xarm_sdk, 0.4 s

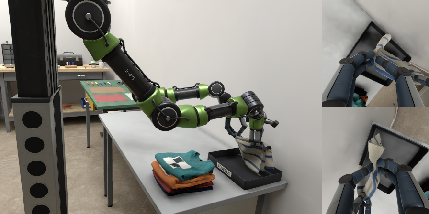R 774 -119 956, 26 10 -96, -73 -63 -26, 1, tips 0 -9 143, 12 9 145, -12 9 145. L 740 1 954, 26 -3 -97, 68 -71 20, 0, tips 0 8 144, 12 -9 146, -12 -9 145. Base. Camera 130 -988 1372, 22 94 -27, 98 -21 5
right.set_servo_cartesian([774.1, -119.4, 956.4, -164.6, -5.2, -50.9])
right.set_gripper_position(5)
right.move_thumb(0.0, -8.5, 142.9)
right.move_index(11.5, 9.3, 144.9)
right.move_middle(-11.5, 9.3, 145.4)
left.set_servo_cartesian([739.6, 0.6, 954.3, 168.1, -9.3, 45.8])
left.set_gripper_position(0)
left.move_thumb(0.0, 8.1, 143.6)
left.move_index(11.5, -9.3, 145.6)
left.move_middle(-11.5, -8.7, 145.3)
base.move(0.0, 0.0, 0.0)

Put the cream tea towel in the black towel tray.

right.set_servo_cartesian([792.0, -114.1, 923.9, -165.7, -4.6, -50.7])
right.set_gripper_position(0)
right.move_thumb(0.0, -1.6, 139.8)
right.move_index(11.5, 3.4, 142.7)
right.move_middle(-11.5, 2.8, 143.0)
left.set_servo_cartesian([757.7, 6.2, 922.9, 168.2, -8.0, 48.9])
left.move_thumb(0.0, -0.1, 140.2)
left.move_index(11.5, -1.6, 142.5)
left.move_middle(-11.5, -1.7, 142.5)
base.move(0.0, -0.1, 0.0)
